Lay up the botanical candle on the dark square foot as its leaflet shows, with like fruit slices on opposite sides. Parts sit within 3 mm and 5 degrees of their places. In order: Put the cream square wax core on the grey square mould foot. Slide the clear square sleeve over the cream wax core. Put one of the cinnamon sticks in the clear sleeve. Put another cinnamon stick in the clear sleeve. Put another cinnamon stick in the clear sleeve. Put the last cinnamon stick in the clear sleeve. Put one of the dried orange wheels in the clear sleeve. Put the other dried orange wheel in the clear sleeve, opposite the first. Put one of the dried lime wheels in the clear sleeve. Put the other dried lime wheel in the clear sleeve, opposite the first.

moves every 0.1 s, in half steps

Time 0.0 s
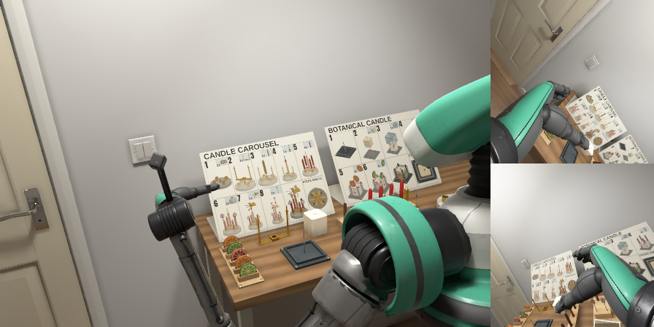C521 R614605523404528510497460592096t515488623i521606624m504606625r487607622l472604602e687669451 L463593458548517586586471458096t515512623i521394624m504394625r487393622l472396602e496655385

hold
B499503501
B495510503
B491520506
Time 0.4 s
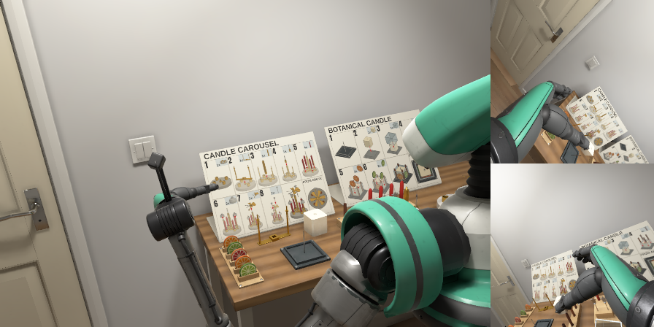C521 R612606522404528509497461592096t515488623i521606624m504606625r487607622l472604602e686669450 L462593456547517587586472458096t515512623i521394624m504394625r487393622l472396602e494655384

B486529508
B484536510
L494502496 B481540511
B482540511
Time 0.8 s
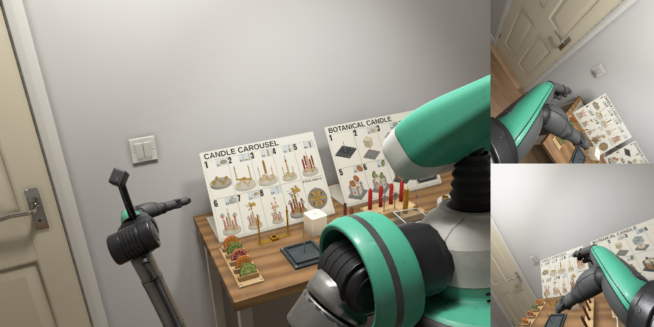C521 R596605511404528506494460592096t515488623i521606624m504606625r487607622l472604602e674669443 L447593441545517588587471461096t515512623i521394624m504394625r487393622l472396602e484655371

B483537510
B486531509
B489523507
B494512504
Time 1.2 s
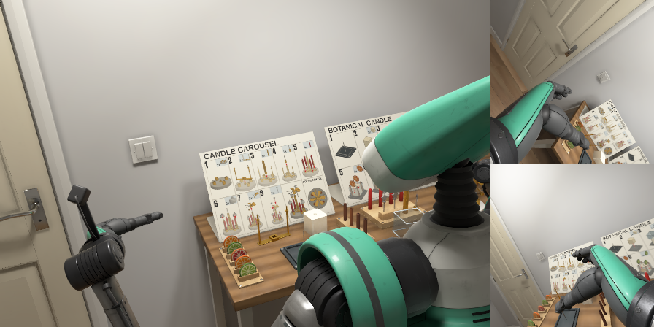C521 R584605502404528504492460591096t515488623i521606624m504606625r487607622l472604602e662669435 L437593428543516589588471463096t515512623i521394624m504394625r487393622l472396602e474655359

hold
hold
hold
hold
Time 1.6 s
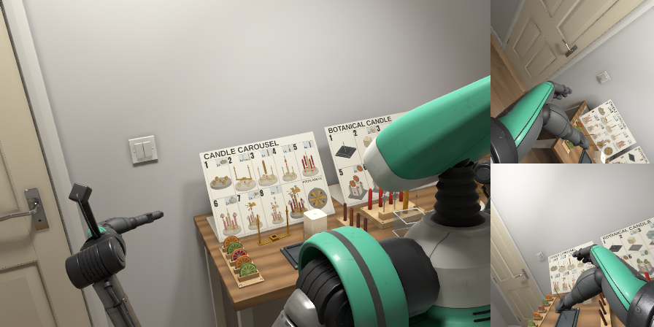C521 R585606503404528504492460592096t515488623i521606624m504606625r487607622l472604602e661669435 L437593429543517589588471463096t515512623i521394624m504394625r487393622l472396602e474655358

hold
hold
hold
hold
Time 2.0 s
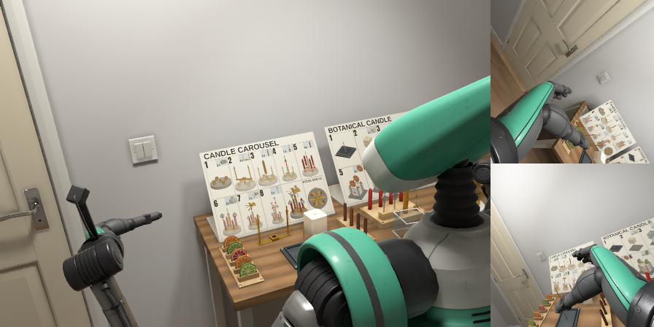C521 R584605502404528504492460591096t515488623i521606624m504606625r487607622l472604602e661669435 L437593429543517589588471463096t515512623i521394624m504394625r487393622l472396602e474655358

R500498500
R497494497497498505500
R492490494493494511500e499500504
R487484494487488517500e500498506
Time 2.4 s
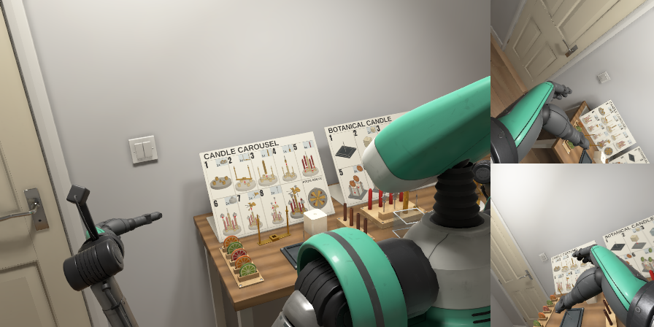C521 R583604501403524501492463592096t515488623i521606624m504606625r487607622l472604602e661670435 L437593429543517589588471463096t515512623i521394624m504394625r487393622l472396602e474655358

R485478492480484523500e499496511
R484468491475478532500e496498512
R484464489468474538500e494498515
R484456491462470544500e495498516
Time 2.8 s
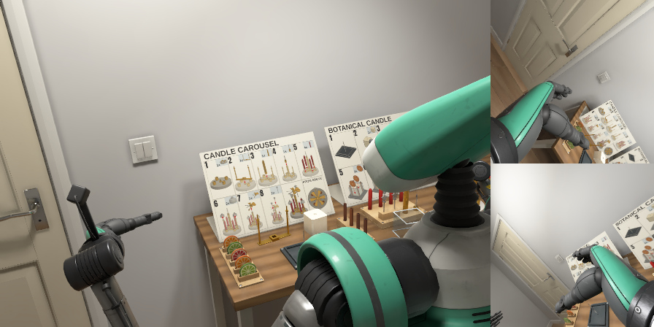C521 R580597499401500483484478596096t515488623i521606624m504606625r487607622l472604602e661669438 L437593429543517589588471463096t515512623i521394624m504394625r487393622l472396602e474655358

R487450492455466549500e494496519
R492444496448462553500e492496522
R499440504439458556500e491494524
R505440515431452559500e492492526
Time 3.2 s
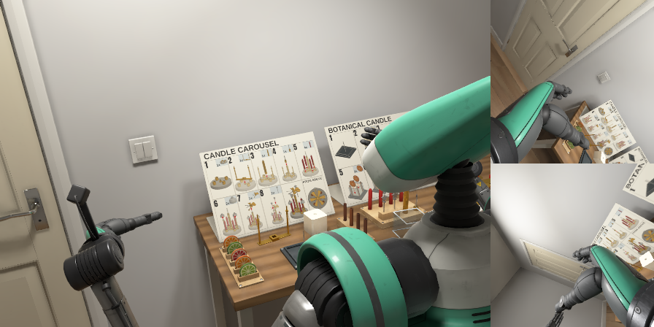C521 R579584498417455467461504592096t515488623i521606624m504606625r487607622l472604602e659668442 L437593429543517589588471463096t515512623i521394624m504394625r487393622l472396602e474655358

R511442528425448561500e492490528
R517448543417444562500e492490528
R520456559411442562500e491490528
R519466576405438562500e489488531
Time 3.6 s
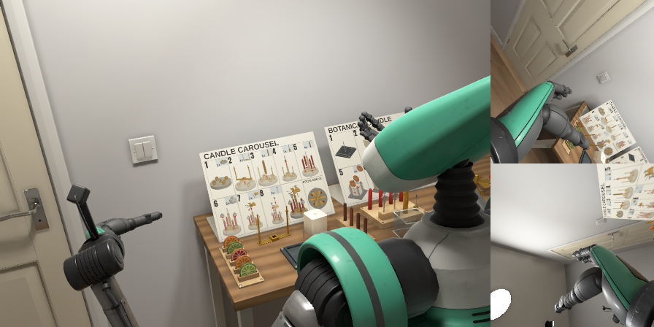C521 R584572508459411482423524559096t515488623i521606624m504606625r487607622l472604602e658666448 L437593429543517589588471463096t515512623i521394624m504394625r487393622l472396602e474655358

R516480592399434563500e490486533
R510500606393432563500e492484532
R501520618388432563500e494482532
R490542621386432562500e494480532
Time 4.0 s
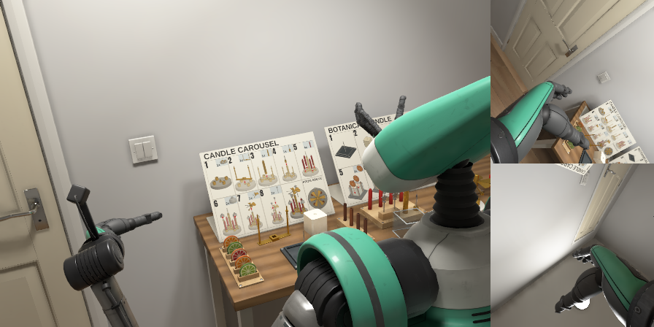C521 R587573532496410543400506502096t515488623i521606624m504606625r487607622l472604602e655663454 L437593429543517589588471463096t515512623i521394624m504394625r487393622l472396602e474655358

R479562621384432562500e494478532
R467582615382434563500
R457598603380436563500
R445612588377440562500
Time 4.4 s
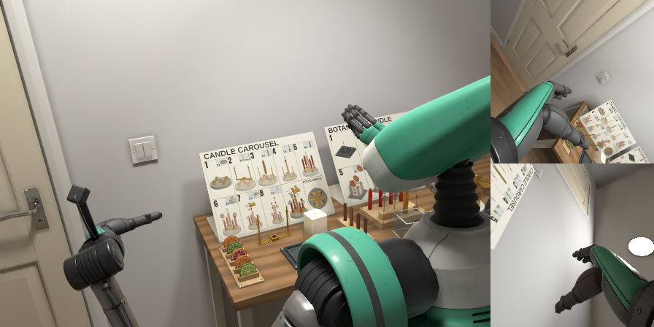C521 R579592557491467594416451475096t515488623i521606624m504606625r487607622l472604602e653659461 L437593429543517589588471463096t515512623i521394624m504394625r487393622l472396602e474655358

R441620570377446560500
R439622550376452558500e495474529
R439620531377458556500e492476526
R434616516374466553500e487474530
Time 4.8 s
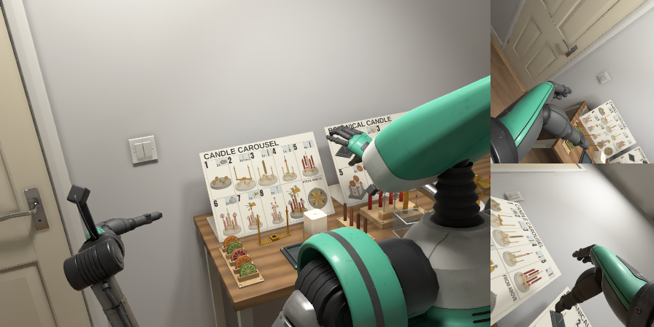C521 R566619566459538583448415513096t515488623i521606624m504606625r487607622l472604602e652654466 L437593429543517589588471463096t515512623i521394624m504394625r487393622l472396602e474655358

R432598506382478538500e477468537
R435570496398490517500e463466540
R444542489420498500500e456464540
R453526480432502491500e455464536
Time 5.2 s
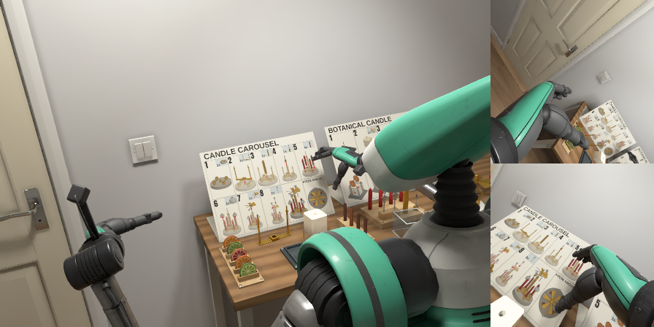C521 R553634563449575541455436562096t515488623i521606624m504606625r487607622l472604602e645647474 L437593429543517589588471463096t515512623i521394624m504394625r487393622l472396602e474655358

R462520475439506489500e458464533
R469512470446506489500e459464529
R475510470451508487500e462464525
R481504468455508486500e465464522
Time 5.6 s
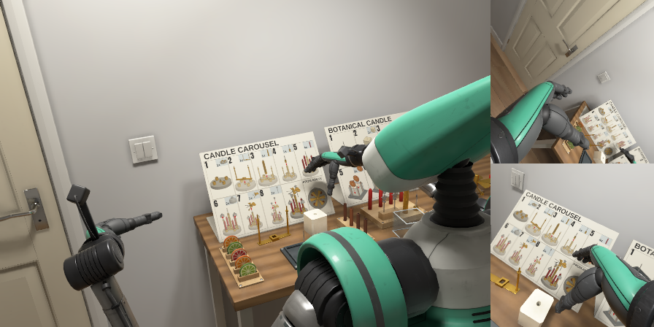C521 R547638556456589511455467583096t515488623i521606624m504606625r487607622l472604602e637640479 L437593429543517589588471463096t515512623i521394624m504394625r487393622l472396602e474655358

R485502469461510486500e469466521
R490498472468510486500e474470517
R493496473473508488500e477472514
R497494478477506489500
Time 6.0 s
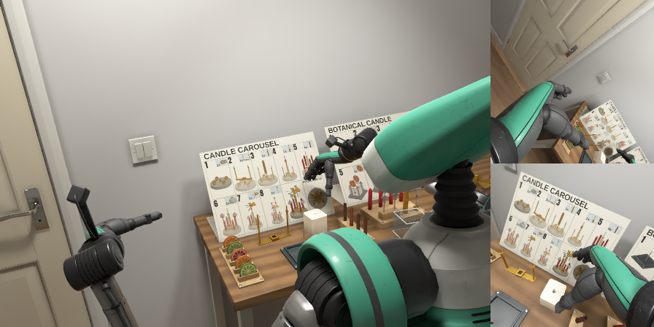C521 R545638550464593493458490590096t515488623i521606624m504606625r487607622l472604602e632635483 L437593429543517589588471463096t515512623i521394624m504394625r487393622l472396602e474655358

R498494482482506491500
R499498485487506492500
R499498490492504494500
R501498496
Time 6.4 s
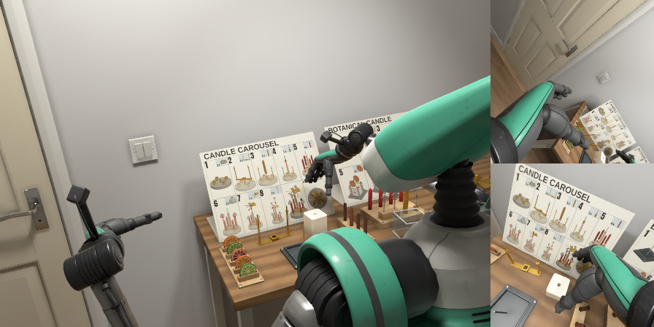C521 R545638547469594487461500592096t515488623i521606624m504606625r487607622l472604602e629632484 L437593429543517589588471463096t515512623i521394624m504394625r487393622l472396602e474655358

hold
hold
hold
R499520498t500502501i500498501m500497500r500497500l500498501 L510510516499506504500
R499542498t500505501i500495501m500495500r500495500l500497502 L520522535498512507500
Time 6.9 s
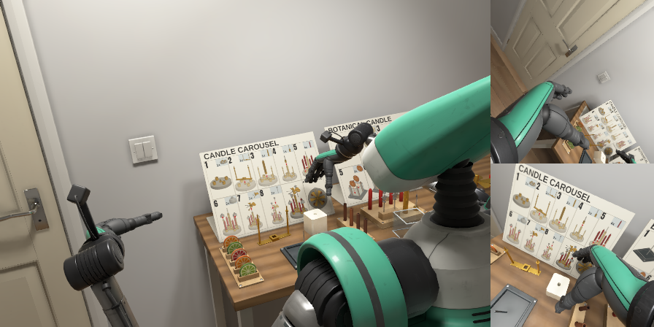C521 R545638547469594487461500592096t515488623i521605624m504606625r487606622l472604602e629632484 L437594429544517588588472462096t515512623i521394624m504394625r487393622l472396602e474655358

R500566500t500504501m500495500r500495500 L532536559497522511500
R501572502t500506501i500494500m500495500r500495500 L541544573499526515500
R500566500t500505500i500496500m500495500r500495500l500497502 L547550583499530517500
R499548498t500507501i500497501m500499500l500496502 L549552585498530518500
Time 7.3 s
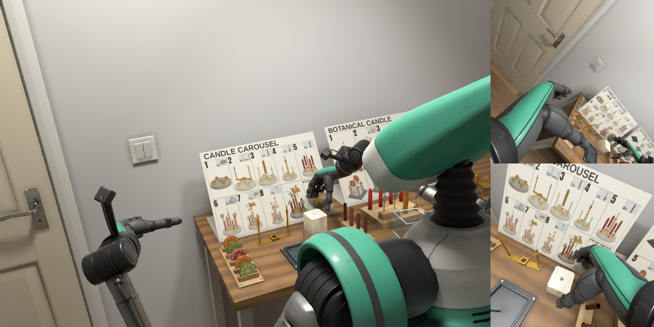C521 R545652547469594486461500592088t515496625i521597625m504599625r488599622l472601604e631638481 L445602443556523580583479448096t515512623i521394624m504394625r487393622l472396602e476658360

R500524500t500519501i500491501m500495500 L552552586498532518500
Rt499500500i500499500m500498500 L552554586498532520500
Rt500496499 L551554588498532520500
L551554588498532520500
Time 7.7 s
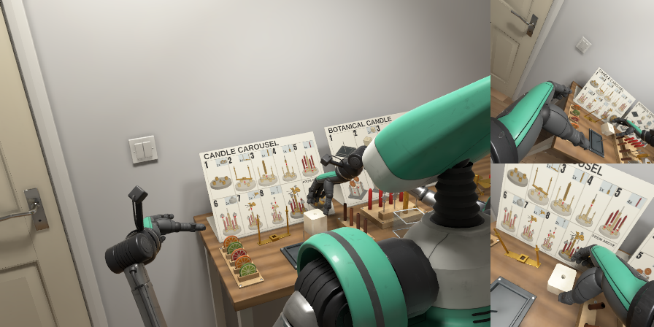C521 R545655547469594487461500592079t515501625i521595626m504596625r488597622l472598606e632640480 L456614460569533565571488431096t515512623i521394624m504394625r487393622l472396602e475658364

Rt500496499 L551554588498530518500
L551554588498530518500
L551554590498530520500
L553554590498532520500
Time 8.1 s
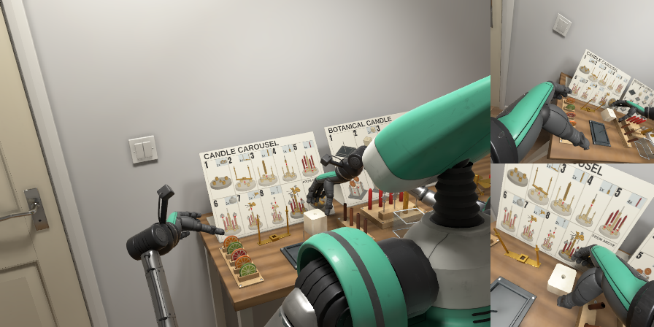C521 R545655547469594487461500592084t515497624i521596626m504596625r488597622l472598606e632640480 L466625477577543548555495417096t515512623i521394624m504394625r487393622l472396602e471656371

L553554590496530520500
L553554590496530520500
L553554590498530520500
L553552588498530518500
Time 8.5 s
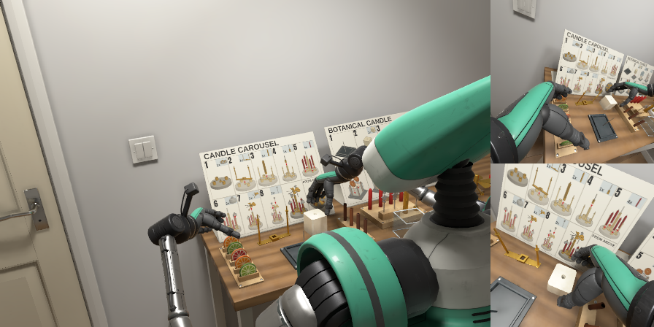C521 R545655547469594487461500592084t515497624i521596626m504596625r488597622l472598606e632640480 L477637494579554530536499407096t515512623i521394624m504394625r487393622l472396602e468652385

L551548584498528518500
L547544577499526517500
L537536559500520513500
L526524540499514509500
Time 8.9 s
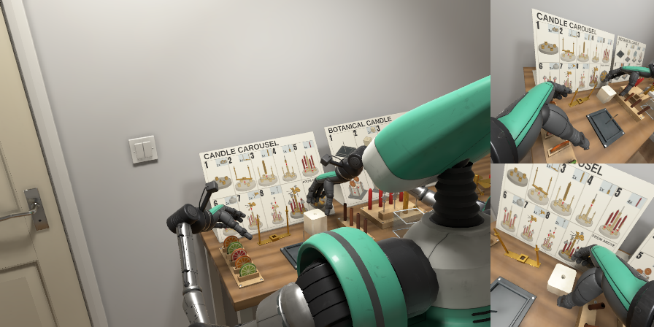C521 R545655547469594487461500592084t515497624i521596626m504596625r488597622l472598606e632640480 L486646508577562514518500402096t515512623i521394624m504394625r487393622l472396602e471650402

L511510520500506506500
L503502508
L500500500
hold
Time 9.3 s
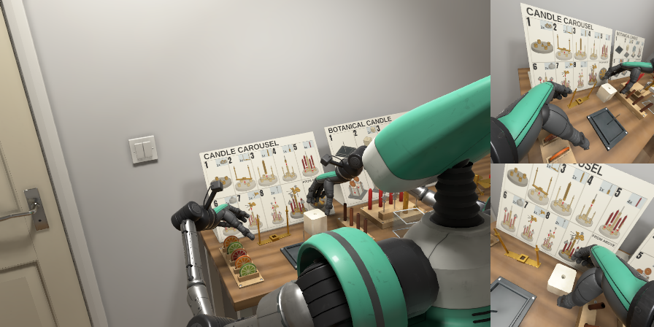C521 R545655547469594487461500592084t515497624i521596626m504596625r488597622l472598606e632640480 L487648511576564512515500401096t515512623i521394624m504394625r487393622l472396602e472650405

hold
hold
hold
L499498498
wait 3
R495512497500498500500
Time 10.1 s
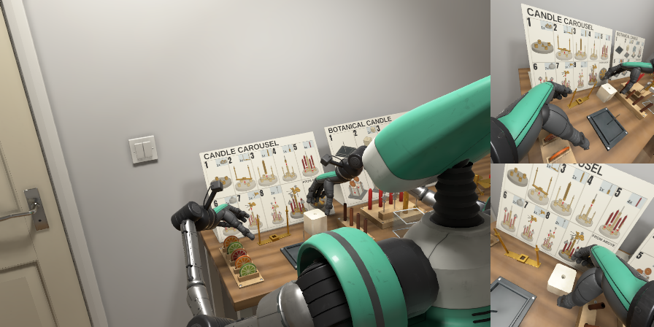C521 R545655547469594487461500592084t515497624i521596626m504596625r488597622l472598606e632640480 L487648511576564512515500401096t515512623i521394624m504394625r487393622l472396602e472650405

R488526496
R484538495498498501500
R484536495
R488532496
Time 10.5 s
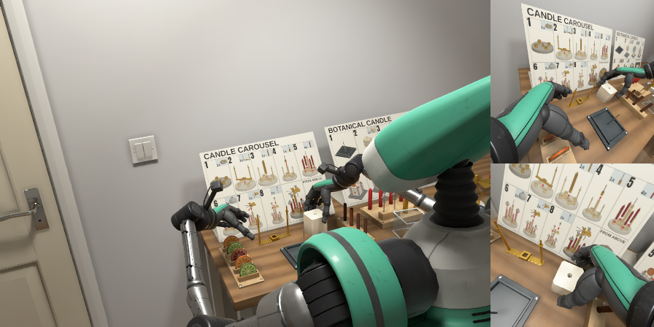C521 R542662546469594485459501591084t515497624i521596626m504596625r488597622l472598606e630642479 L487648511576564512515500401096t515512623i521394624m504394625r487393622l472396602e472650405

R490526495
R495516497
hold
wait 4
R499496498
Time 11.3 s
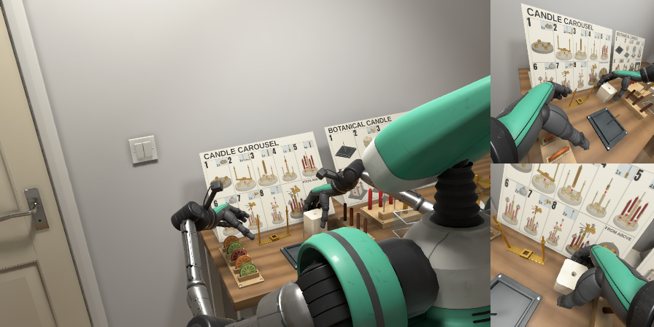C521 R541665546469594486460501591084t515497624i521596626m504596625r488597622l472598606e630643478 L487648511576564512515500401096t515512623i521394624m504394625r487393622l472396602e472650405

hold
hold
hold
Rt500504500i500498500m500497500r500497500
Rt500506500i500496500m500495500r500495500l500498501
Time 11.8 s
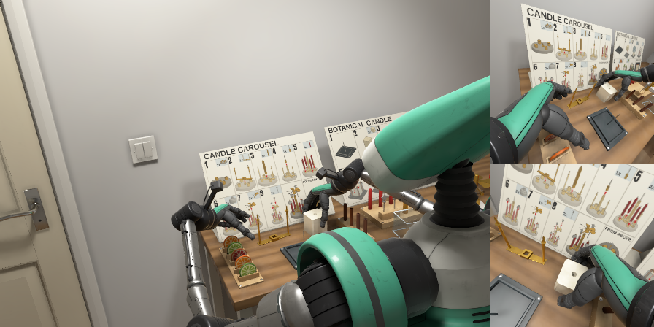C521 R541664545469594486460500591080t515499624i521595626m504595625r488596622l472598606e630643479 L487648511576564512515500401096t515512623i521394624m504394625r487393622l472396602e472650405

Rt500506500i500496500m500495500r500495500
Rt500506500i500496500m500495500r500495500l500498501
Rt500506500i500496500m500495500r500495500l501496501
Rt500506500i500496500m500495500r500495500l501496502
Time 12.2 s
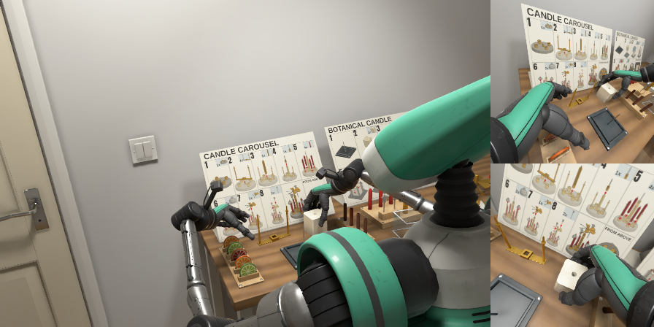C521 R541664545469594486460500591067t515507624i521589626m504588625r488589622l473593608e630643479 L487648511576564512515500401096t515512623i521394624m504394625r487393622l472396602e472650405

Rt500505500i500496500m500495500r500495500l500498501
Rt500505500i500496500m500495500r500495500l500494501
Rt500505500i500496500m500495500r500495500l500492501
Ri500496500m500495500r500495500
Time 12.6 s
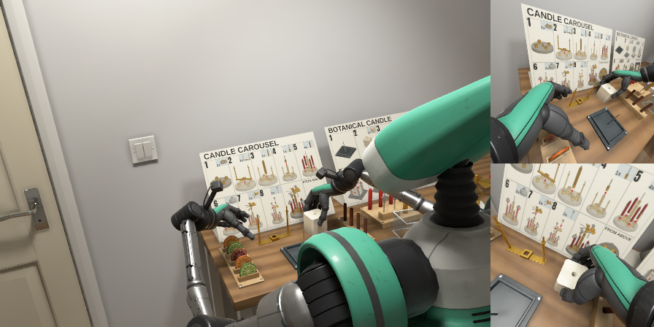C521 R541664545469594486460500591057t515512624i521585626m504583625r488583622l473586609e630643479 L487648511576564512515500401096t515512623i521394624m504394625r487393622l472396602e472650405

Rt500499500i500495500m499500500r500495500l500494500
Ri500495500m500501500r500501500l500494500
Ri500495500m500501500r500501500l500494500
Rt500509500i500498500m500497500r500499500l500498500
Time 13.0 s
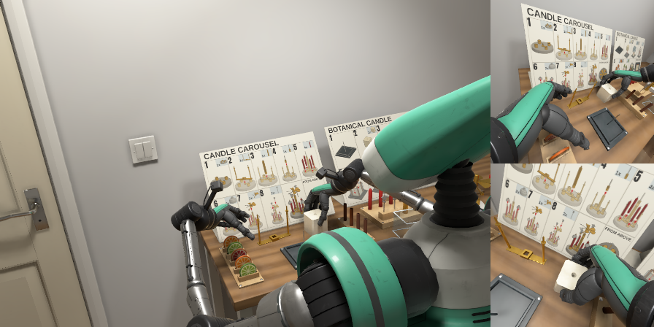C521 R541664546469594486460500591057t515510624i521581626m504583625r488582622l473579609e630643479 L487648511576564512515500401096t515512623i521394624m504394625r487393622l472396602e472650405

Rt501518498i500494499m500495499
Rt501525497i500491499m500493499r500497500
R500496500t501522497i500489499r500497500
R500480500t501522497i500487499m500492499l500498500
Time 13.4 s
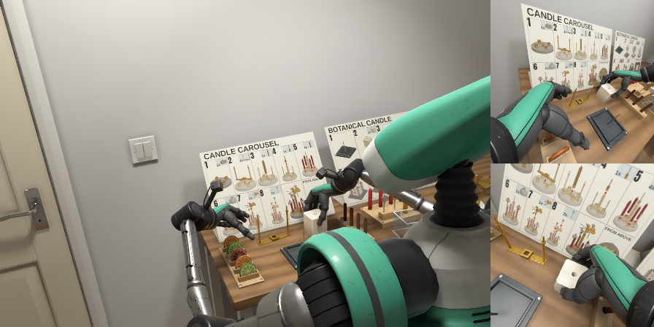C521 R541664545469594486460501591053t516514625i521582625m504582625r487582622l473579609e630643479 L487648511576564512515500401096t515512623i521394624m504394625r487393622l472396602e472650405

R500460500t501522496
R497434492e501474515
R494422483e499470515
R487418468502502499500e496474512
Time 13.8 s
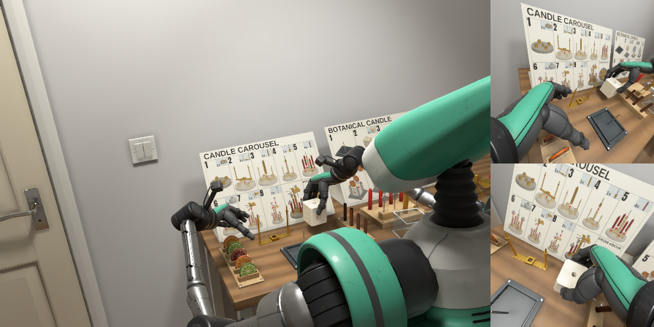C521 R540652544469594486460500592053t516514625i521581626m504581626r487581622l473577609e629639481 L487648511576564512515500401096t515512623i521394624m504394625r487393622l472396602e472650405

R480424452500504500500e490480508
R471438432500504500500
R464448417500506500500
R459460408500506500500
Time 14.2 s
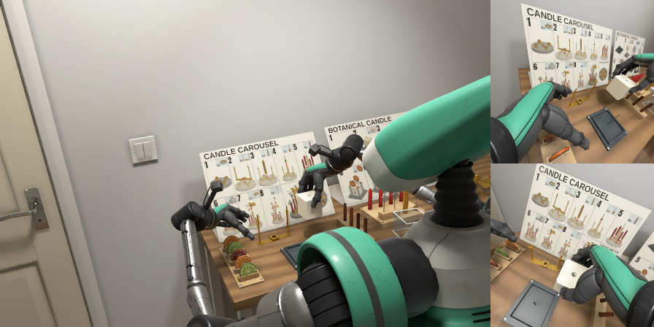C521 R534640530468594488463500593053t516514625i521581626m504581626r487581622l473577609e627637482 L487648511576564512515500401096t515512623i521394624m504394625r487393622l472396602e472650405

R459464408500506500500
R463470415500506500500
R469478426498506501500
R479498450
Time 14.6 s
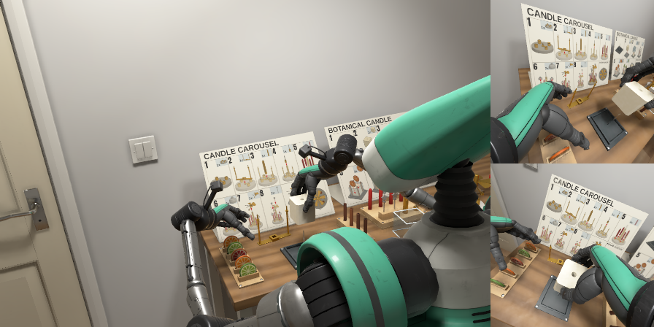C521 R527635514467594489468500595053t516514625i521581626m504581626r487581622l473577609e622637481 L487648511576564512515500401096t515512623i521394624m504394625r487393622l472396602e472650405

R489514472
R496516489
R499506496
hold
Rt500522496r500496499
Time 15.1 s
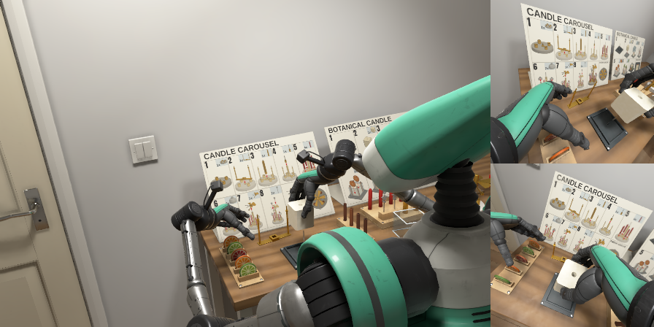C521 R526638512467594488468500595053t516514625i521581626m504581626r487581622l473577609e621639480 L487648511576564512515500401096t515512623i521394624m504394625r487393622l472396602e472650405

hold
R502502499499498498500
R506512500501496497500
R507522502501496496500
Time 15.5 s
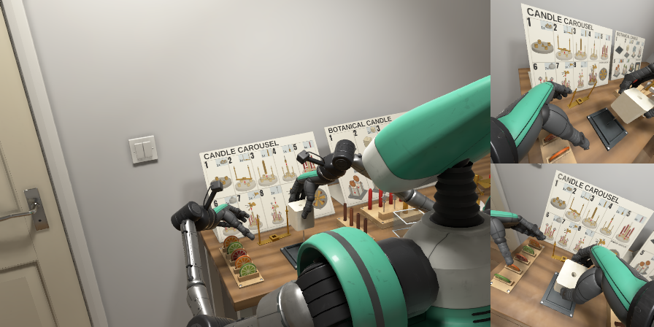C521 R526638512468594488466500594053t516514625i521581626m504581625r487581621l473577609e621639480 L487648511576564512515500401096t515512623i521394624m504394625r487393622l472396602e472650405

R505526503
R503524501
R502524499
R501530497
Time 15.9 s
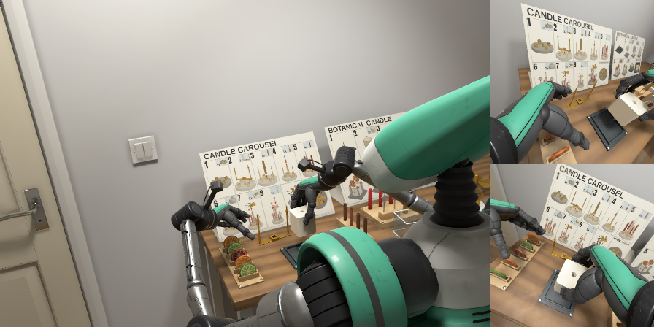C521 R527644512469594488465501594053t516514625i521581626m504581625r487581621l473577609e623641479 L487648511576564512515500401096t515512623i521394624m504394625r487393622l472396602e472650405

R499540498
R500550500e518520490
R500558500e520520489
R502556499
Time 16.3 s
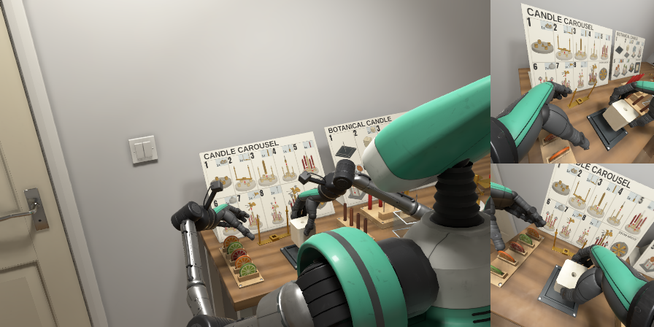C521 R527653512469594488465501594053t516513625i521581626m504581625r487581621l473577609e626645477 L487648511576564512515500401096t515512623i521394624m504394625r487393622l472396602e472650405

R499546498t499522496m501493499r501497500
R500528500
R500514500
hold
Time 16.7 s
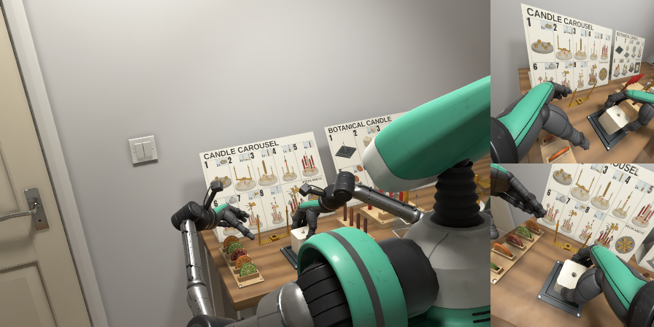C521 R527661512469594488465501594053t514513624i521581626m504581626r488582622l473577609e627648475 L487648511576564512515500401096t515512623i521394624m504394625r487393622l472396602e472650405

hold
hold
R502500499498500501500
R502504499499502503500
R502506499
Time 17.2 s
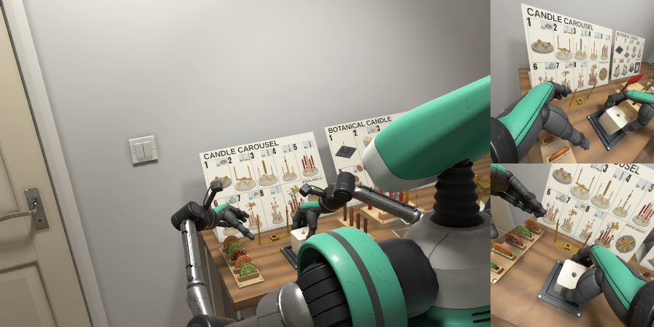C521 R527661512469594487466501594053t514513624i521581626m504581626r488582622l473577609e628648475 L487648511576564512515500401096t515512623i521394624m504394625r487393622l472396602e472650405

R502506499498504501500t502523496i499488498
R502504499498502501500
hold
hold
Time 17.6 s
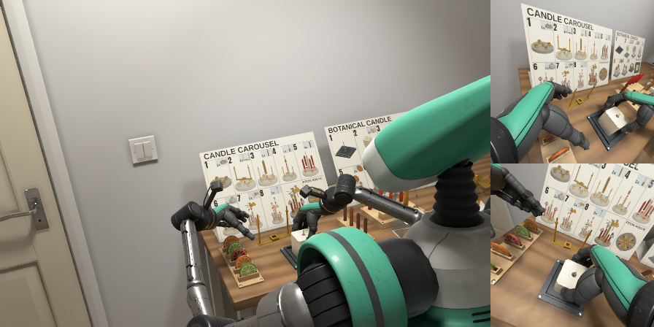C521 R527662512468594487467502594053t515513624i521581625m504581626r488581622l473577609e628649475 L487648511576564512515500401096t515512623i521394624m504394625r487393622l472396602e472650405

Rt501517498i500491499m500494499r500498500
Rt500506500i500497500m500498500r500499500
Rt500499500i500501500m500501500r500501500l500501500
R499498498t500499500m500502500r500502500l500502500
Rt500499500i500502500m500502500r500502500l500503500
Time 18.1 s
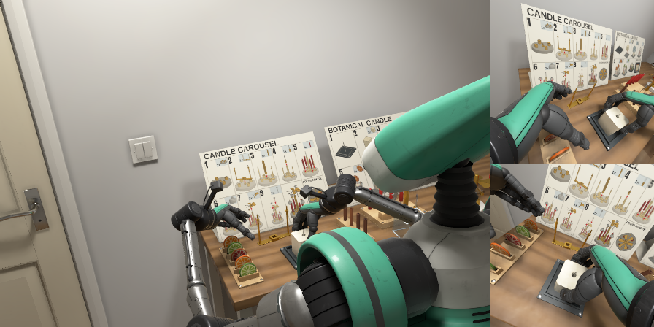C521 R527662512468594487467502594057t515511625i521582625m504583626r488583622l473578609e628649475 L487648511576564512515500401096t515512623i521394624m504394625r487393622l472396602e472650405

Rt500498500i500502500m500503500r500503500l500503500
Rt500494500i500506500m500505500r500506500l500507500
Rt500490500i500510500m500510500r500511500l500512499
Rt500486500i500514500m500514500r500514500l500514497
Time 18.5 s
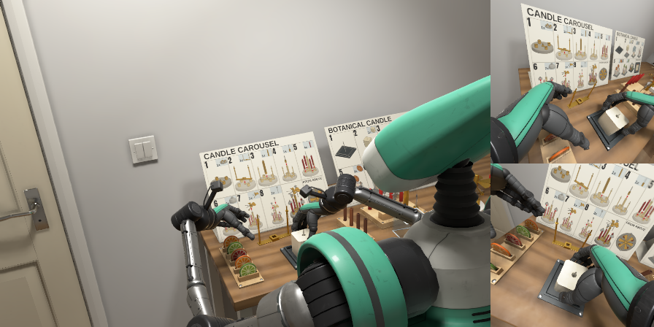C521 R527662512468594487467502594072t515503625i521591626m504591626r488592622l472589609e628649475 L487648511576564512515500401096t515512623i521394624m504394625r487393622l472396602e472650405

Rt500486500i500511501m500514500r500514500l500512496
Ri500507500r500508500l500508497
Ri500503500
Rl500503499
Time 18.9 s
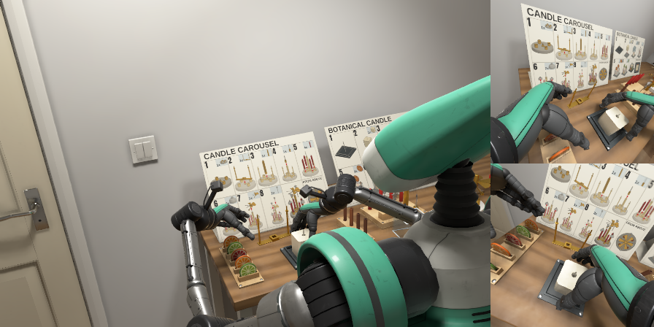C521 R527662512468594487467502594095t515492624i521601626m504602626r488602622l472600605e628649475 L487648511576564512515500401096t515512623i521394624m504394625r487393622l472396602e472650405

Rl500502499
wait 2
R502496499
R504478501
R509454503
